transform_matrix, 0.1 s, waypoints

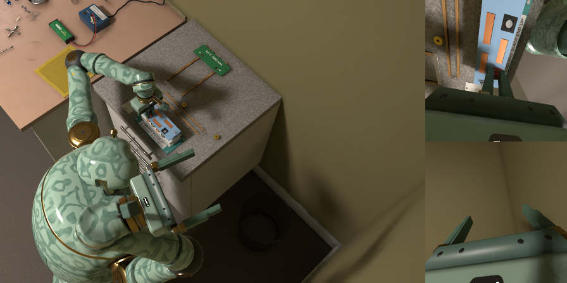R 349 -234 745, 99 3 10, 3 -100 -2, 110. L 385 333 74, 0 0 -100, -95 -32 0, 11. Base. Camera 222 -506 1508, 21 40 -89, 92 -40 4
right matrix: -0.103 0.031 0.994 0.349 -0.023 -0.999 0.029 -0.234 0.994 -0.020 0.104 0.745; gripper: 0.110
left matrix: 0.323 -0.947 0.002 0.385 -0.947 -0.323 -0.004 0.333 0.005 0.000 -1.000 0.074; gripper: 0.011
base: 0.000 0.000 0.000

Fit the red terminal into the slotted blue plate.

right matrix: -0.100 0.031 0.995 0.349 -0.025 -0.999 0.029 -0.234 0.995 -0.022 0.100 0.745
left matrix: 0.323 -0.947 0.003 0.385 -0.947 -0.323 0.000 0.334 0.002 -0.003 -1.000 0.072; gripper: 0.021
base: 0.000 0.000 0.001
